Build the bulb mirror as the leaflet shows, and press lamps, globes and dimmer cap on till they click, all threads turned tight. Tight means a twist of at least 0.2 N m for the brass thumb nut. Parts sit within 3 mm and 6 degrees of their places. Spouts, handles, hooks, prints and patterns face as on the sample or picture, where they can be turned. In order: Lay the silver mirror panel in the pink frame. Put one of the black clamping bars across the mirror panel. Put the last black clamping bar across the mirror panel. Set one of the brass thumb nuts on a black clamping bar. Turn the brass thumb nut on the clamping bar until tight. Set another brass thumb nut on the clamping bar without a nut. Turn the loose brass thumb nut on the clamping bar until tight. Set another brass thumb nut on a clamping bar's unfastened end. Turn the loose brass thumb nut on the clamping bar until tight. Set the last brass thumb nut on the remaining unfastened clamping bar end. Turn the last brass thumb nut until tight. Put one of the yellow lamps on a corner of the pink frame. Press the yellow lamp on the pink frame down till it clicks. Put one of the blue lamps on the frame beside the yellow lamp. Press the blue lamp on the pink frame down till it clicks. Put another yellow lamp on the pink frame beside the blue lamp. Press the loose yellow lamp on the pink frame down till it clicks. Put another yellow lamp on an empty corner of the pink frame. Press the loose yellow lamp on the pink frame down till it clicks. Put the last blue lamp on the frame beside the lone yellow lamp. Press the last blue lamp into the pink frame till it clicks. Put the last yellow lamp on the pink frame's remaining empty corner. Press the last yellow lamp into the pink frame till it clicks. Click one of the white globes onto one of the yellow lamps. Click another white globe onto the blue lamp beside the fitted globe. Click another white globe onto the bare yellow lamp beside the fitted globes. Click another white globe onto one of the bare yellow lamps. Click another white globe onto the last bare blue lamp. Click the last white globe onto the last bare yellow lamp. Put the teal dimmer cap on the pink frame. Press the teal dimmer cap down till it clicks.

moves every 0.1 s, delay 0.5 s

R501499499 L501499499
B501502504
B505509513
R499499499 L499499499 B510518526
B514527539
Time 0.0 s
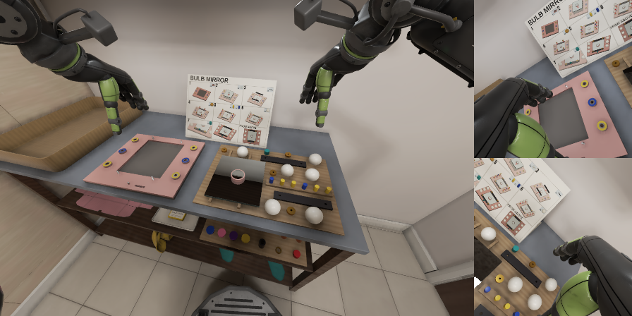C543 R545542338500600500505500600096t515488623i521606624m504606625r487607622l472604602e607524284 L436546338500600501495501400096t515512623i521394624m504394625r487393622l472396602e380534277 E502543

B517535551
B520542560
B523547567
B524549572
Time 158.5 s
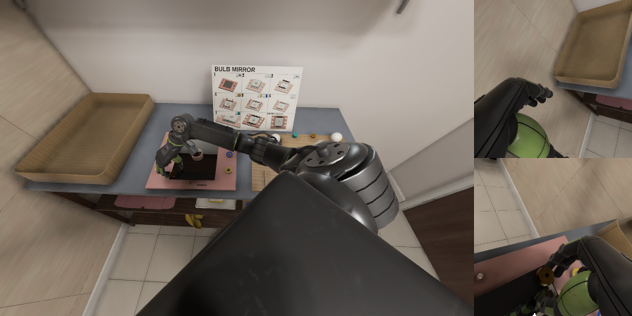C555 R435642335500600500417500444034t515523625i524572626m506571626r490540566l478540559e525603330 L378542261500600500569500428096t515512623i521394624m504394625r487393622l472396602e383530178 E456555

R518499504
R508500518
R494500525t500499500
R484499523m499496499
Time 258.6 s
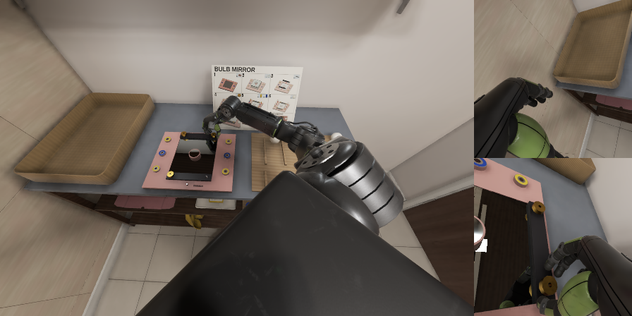C555 R472642387500600500417500555036t515522624i526573625m506572625r490541561l478540556e557596334 L378542261500600500569500428096t515512623i521394624m504394625r487393622l472396602e383530178 E456555

R501499499r500499501l501500501
hold
Rl501499501
hold
Rt500504500i500495500m500496500
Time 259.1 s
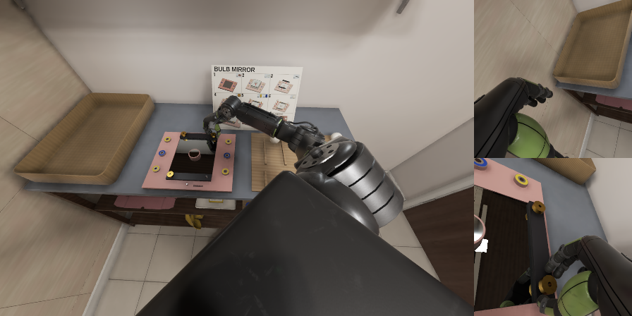C555 R472642387500600500417500555032t515523624i524570625m506570625r490541565l478540559e557596334 L378542261500600500569500428096t515512623i521394624m504394625r487393622l472396602e383530178 E456555

Rm500495500
R501499499501500501500t499504500i500494500m500495500
Rt499504500i500494500m500495500
R501499500i500494500m500495500
Ri500497499m500499499
R501499499500502500500t501513496i499493497m500495497r500500498l500500498
R501499499500505500500t502524491i498489495m499490495r500500497
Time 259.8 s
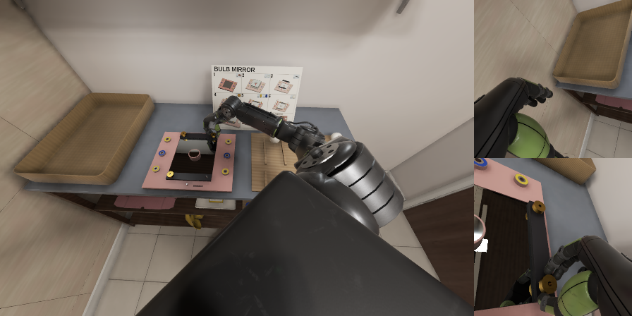C555 R472642387500600500417500555025t516526624i524566626m506566625r490540566l479539560e557596334 L378542261500600500569500428096t515512623i521394624m504394625r487393622l472396602e383530178 E456555

R501499499500508501500t503527490i497486495m499488495l501500497
R501498499501511501500r500500497l501501497
R501498500501513500500i497485495m500487495r500500497
R501498500500512500500r500500497l501500498
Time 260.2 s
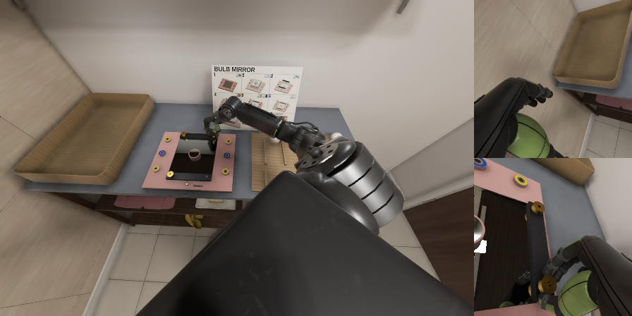C555 R472642387499600501417499555021t515527625i524563626m506564625r490540566l479539560e557596334 L378542261500600500569500428096t515512623i521394624m504394625r487393622l472396602e383530178 E456555

R501498500500511500500t506526490r500500497l500500498
R501499500500508500500
Rt509526490r500501497l500500498
hold
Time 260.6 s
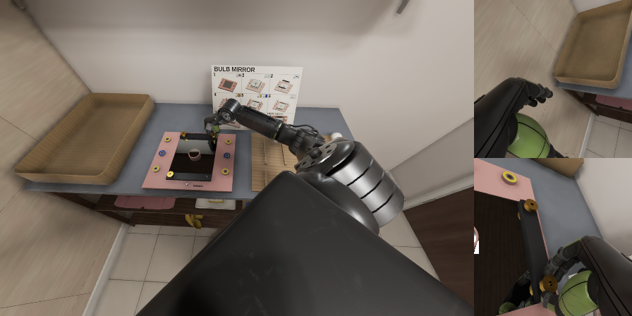C555 R472643386499600502425498566018t513530624i524563625m506563625r490540562l479540556e557598332 L378542261500600500569500428096t515512623i521394624m504394625r487393622l472396602e383530178 E456555

Rt510526490m499486494r500501498l500501498
hold
R502498500500505500500
R501498500500510500500t511526490r500501499l500501499
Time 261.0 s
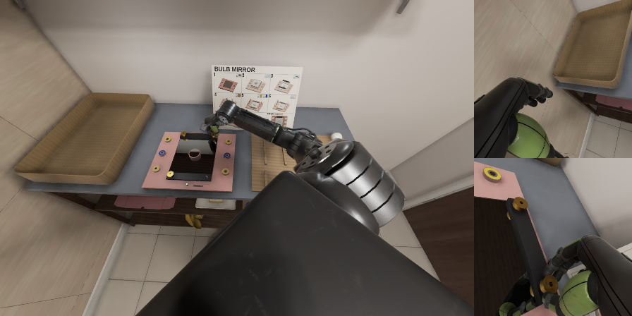C555 R472643386499600502435498576018t511530623i524562625m507564625r490540559l479540554e556600331 L378542261500600500569500428096t515512623i521394624m504394625r487393622l472396602e383530178 E456555

R501499499500513499500
R501499499500513500500
R501499499500508500500t512526490r499502499
hold
hold
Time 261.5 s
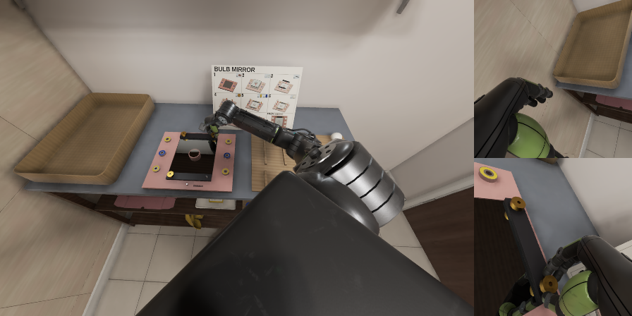C555 R472643386499600502438498579018t511530623i524562625m507564625r490541557l478541552e556601331 L378542261500600500569500428096t515512623i521394624m504394625r487393622l472396602e383530178 E456555

R502499500500501500500t507515496i498492498m499491497
Rt501501500i500499500m500499500r500499500
Rt500498500i500502500m500502500
Rt500496500i500504500m500504500
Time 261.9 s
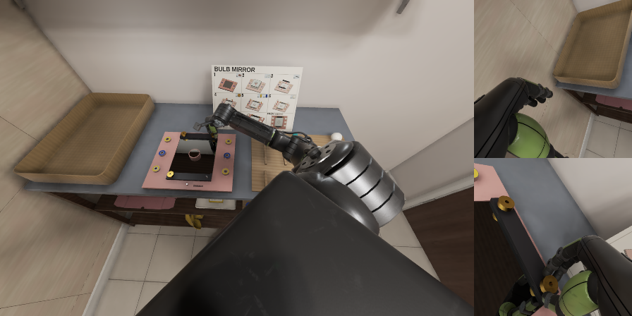C555 R472643386499600502450498586018t511530624i524562625m507564625r490543556l478541551e553603329 L378542261500600500569500428096t515512623i521394624m504394625r487393622l472396602e383530178 E456555

Rt502494500i499507500m500506500r500500502l500499501
R501499499t503495500i499507499r500499504l500499504
Ri499505500m500502500r501497505l500499503
Rt502499500i500501500r500499506l501499505
R500496499
R500489499t501500501i500499500r500501503l500500503
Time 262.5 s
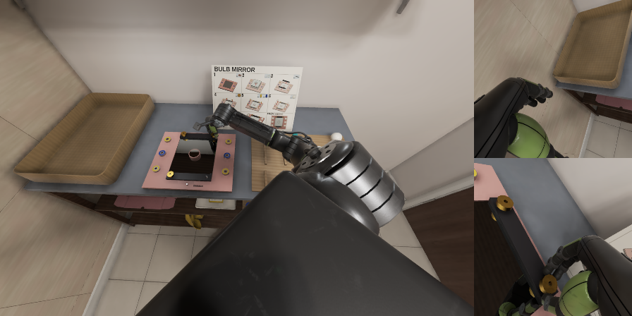C555 R473643387499600502450498587025t511527624i525566625m506567626r490542556l478542551e553603329 L378542261500600500569500428096t515512623i521394624m504394625r487393622l472396602e383530178 E456555

R504481498r500500502l500500502
R512476494r500500502
R524477487t501499500i500502500m500501500
R538484481r500500501l501500501
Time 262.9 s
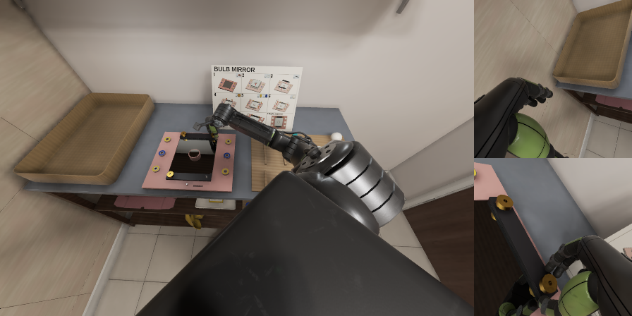C555 R472642386499600502450498587033t514523624i524571625m507571626r490540562l478540556e553603329 L378542261500600500569500428096t515512623i521394624m504394625r487393622l472396602e383530178 E456555

R547492477499499500500i500501500
R550495476e556474487
R547495477l500499501e553467487
R541496479e546461489
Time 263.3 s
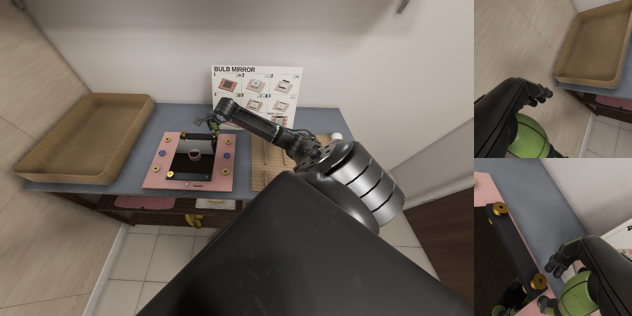C555 R476634385499600502450498587033t514523625i524570625m507571626r490540565l478540558e556601330 L378542261500600500569500428096t515512623i521394624m504394625r487393622l472396602e383530178 E456555

R536496481e538463488
R534496481e531484476
R537497480e527505460
R542497478e526510451
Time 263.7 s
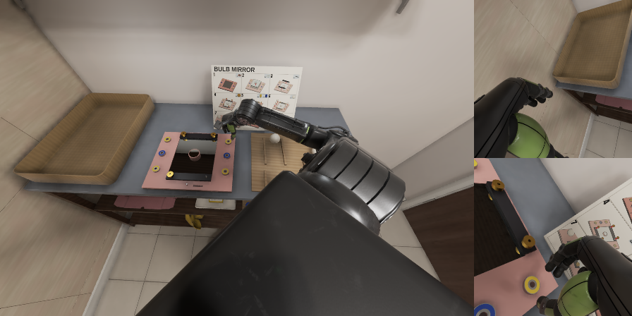C555 R495631375499600502450498586035t515522624i524572625m507571626r490540566l479540559e576593326 L378542261500600500569501428096t515512623i521394624m504394625r487393622l472396602e382531178 E456555

R546496477500499499500e526505445
R550496475e521507436
R551497474e511515428
R551499474e500520426
